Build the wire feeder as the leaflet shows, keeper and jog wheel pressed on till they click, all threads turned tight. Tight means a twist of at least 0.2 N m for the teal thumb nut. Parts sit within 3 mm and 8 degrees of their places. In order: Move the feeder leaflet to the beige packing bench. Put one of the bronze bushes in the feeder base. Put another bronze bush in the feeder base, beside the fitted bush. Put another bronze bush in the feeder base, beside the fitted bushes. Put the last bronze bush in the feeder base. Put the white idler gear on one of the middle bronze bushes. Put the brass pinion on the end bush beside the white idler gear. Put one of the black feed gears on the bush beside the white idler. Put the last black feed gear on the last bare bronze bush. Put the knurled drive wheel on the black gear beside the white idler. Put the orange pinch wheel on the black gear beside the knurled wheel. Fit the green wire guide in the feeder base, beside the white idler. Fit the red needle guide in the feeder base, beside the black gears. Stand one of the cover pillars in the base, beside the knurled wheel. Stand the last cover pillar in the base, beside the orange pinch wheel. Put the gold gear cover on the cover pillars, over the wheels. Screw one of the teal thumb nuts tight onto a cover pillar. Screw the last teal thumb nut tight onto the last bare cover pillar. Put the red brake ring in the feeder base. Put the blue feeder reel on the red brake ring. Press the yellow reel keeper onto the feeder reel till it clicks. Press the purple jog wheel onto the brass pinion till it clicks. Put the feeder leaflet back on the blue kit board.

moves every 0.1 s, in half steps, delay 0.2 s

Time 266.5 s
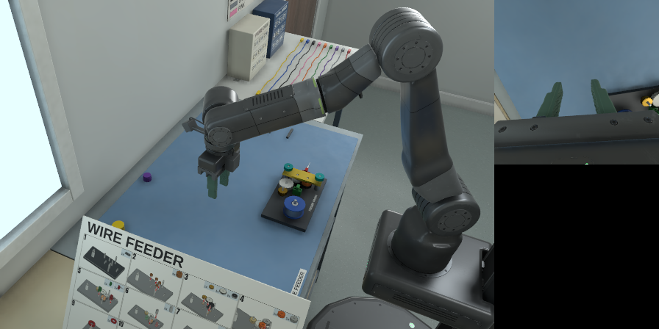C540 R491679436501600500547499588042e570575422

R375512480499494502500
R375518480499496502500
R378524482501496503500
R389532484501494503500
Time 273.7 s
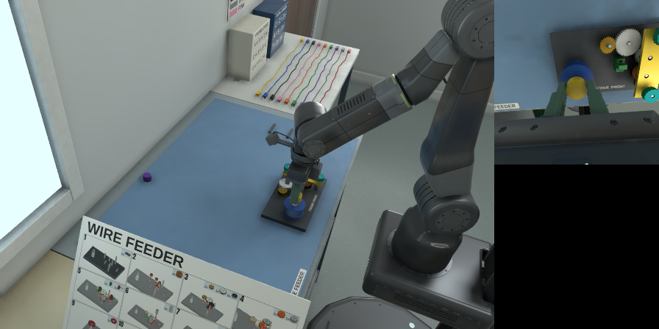C540 R544690444500600500538500592029e602562425

R502508501
R503508499
R500510500
R500510500
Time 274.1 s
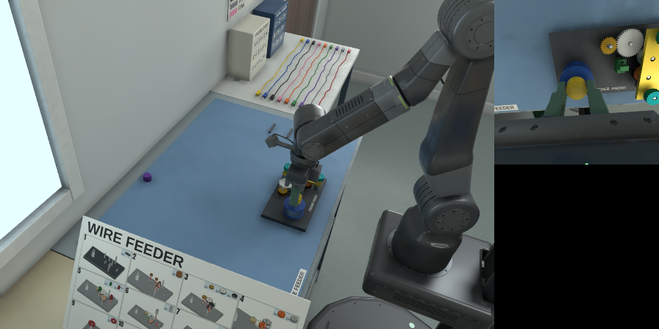C540 R544692444500600500538500592029e601562425

R500508500
R500504500
R502502501
hold
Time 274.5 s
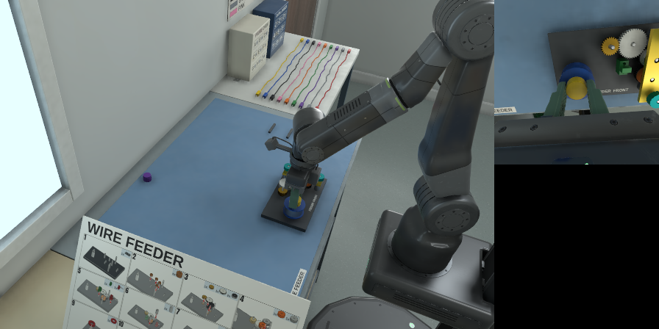C540 R544694444500600500538500592029e599562425

hold
R500506500
R500510500
R500514500
R500516500
R500516500
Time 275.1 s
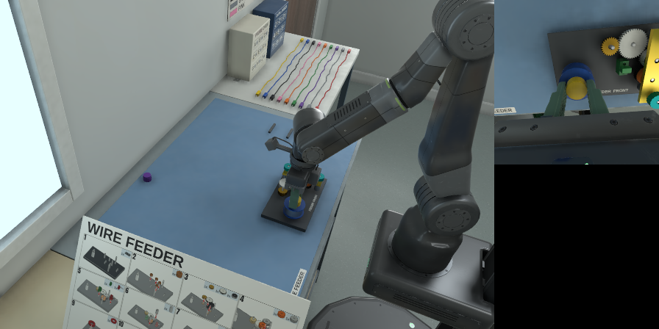C540 R544694444500600500538500592029e598562425

hold
hold
R500506500
R500498500
R500496500
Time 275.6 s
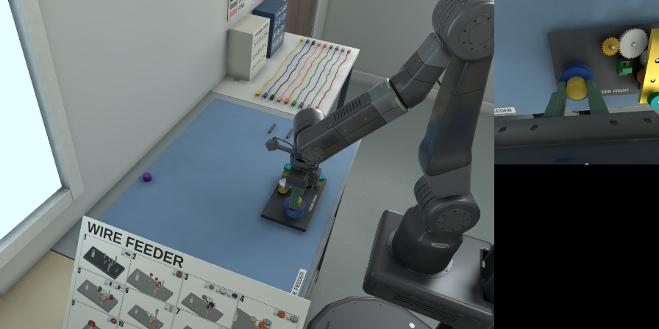C540 R544694444500600500538500592029e598563425

hold
hold
R500500500
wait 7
R500500500500500500510
R500500500500500500507
hold
hold
hold
hold
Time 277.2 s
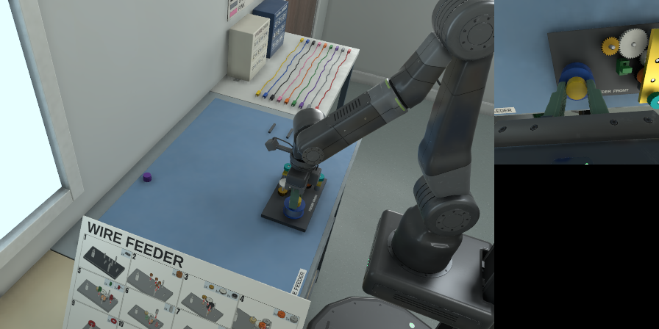C540 R544694444500600500538500592029e598563425

hold
hold
R502494501
R502478501
R492462502
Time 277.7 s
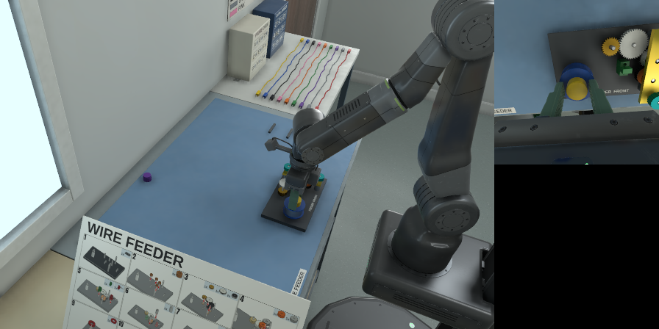C540 R544694444500600500538500592036e599562425

R458460512
R421466524
R390480533
R374494537
